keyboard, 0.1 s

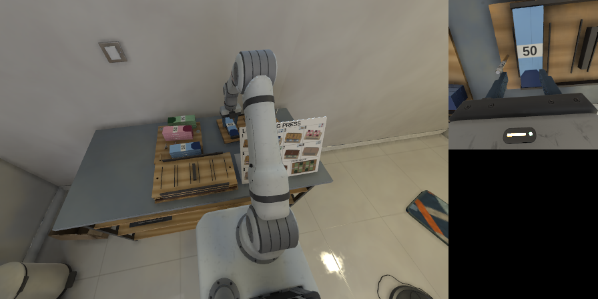R 34 658 688, 0 100 0, 96 0 27, 61. Base. Head -10 53. Camera 755, 0 80 60, 100 0 0

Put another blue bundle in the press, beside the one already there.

> a20 r6 s12 e6 z6
